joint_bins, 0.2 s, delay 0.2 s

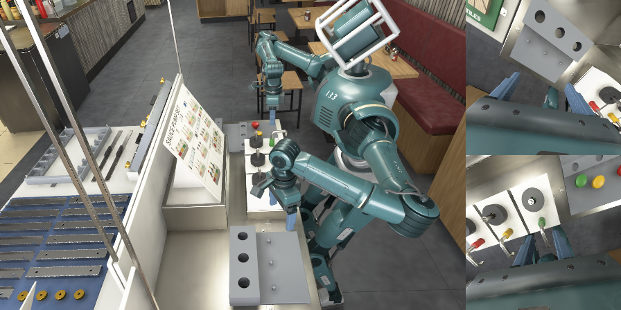R joints 109 34 -90 128 109 -88 100, 300 -84 258, 0 0 -100, -11 -99 0, 38. L joints 112 91 -96 121 -82 104 -129, 323 411 250, 0 0 -100, 35 -94 0, 90. Torso joints 425. Base. Camera 418 992 913, 4 -79 -61, -100 0 -6

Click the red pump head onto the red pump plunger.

120 157 119 138 113 127 116 128 128 128 128 128 128 128 127 209 128 128 128 128
